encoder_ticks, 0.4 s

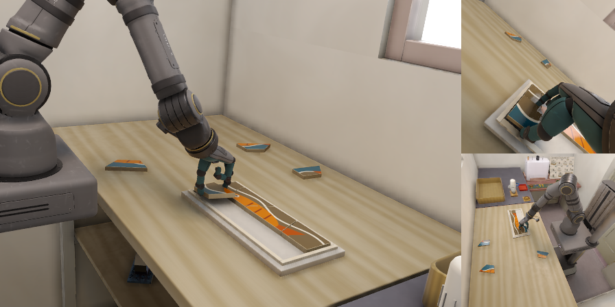R joints -3 24 -36 134 -78 -38 61, 414 -111 35, 2 14 -99, 100 3 3, 31, tips 12 7 105, 13 64 105, 5 38 53. Torso joints 521. Base. Camera -73 -901 431, 52 79 -33, 85 -52 8
2019,2320,1641,3571,1163,1615,2738,31,12,7,105,13,64,105,5,38,53,521,0,0,2048

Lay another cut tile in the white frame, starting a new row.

2034,2328,1645,3594,1235,1573,2656,16,13,22,103,14,51,103,5,38,53,521,0,0,2048
